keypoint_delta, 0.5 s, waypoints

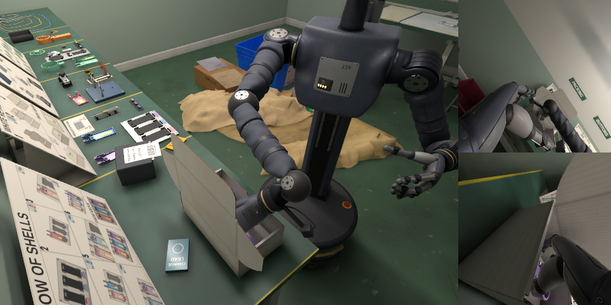R -1 647 432, -35 84 42, -78 -1 -62, 54, tips 15 12 124, 23 81 126, 7 81 125, -10 41 62, -22 39 57. L 385 466 478, -98 -9 16, 17 -4 99, 96, tips 15 12 123, 21 -106 124, 4 -106 125, -13 -107 122, -28 -104 102. Base. Camera 670, -1 66 75, 100 2 0

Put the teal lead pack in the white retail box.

R501475502496500496503501502t500501500i500500500m500499500r500499503l501500502 L500500500
